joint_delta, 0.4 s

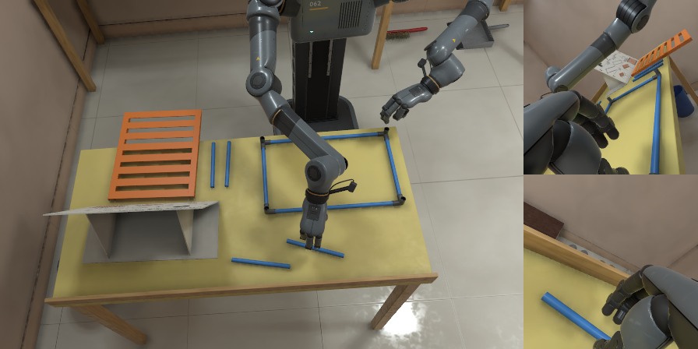R joints 65 23 -51 51 29 -68 63, 795 -155 843, 2 1 -100, 93 -37 2, 29, tips 17 24 123, 26 70 125, 6 69 124, -13 40 67. L joints -8 82 -5 140 107 -31 -37, 425 146 881, 17 -39 -91, -37 83 -42, 35, tips 17 -21 123, 26 -72 124, 6 -72 125, -13 -40 67. Torso joints 568. Base. Camera 1275 -282 2051, -51 -1 -86, 9 99 -6

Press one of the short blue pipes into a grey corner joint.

R534469498413531521469500t500500501i500500500m500500500r500500500 L501499500500501499500499t500500500i500500500r500500499 B500500500
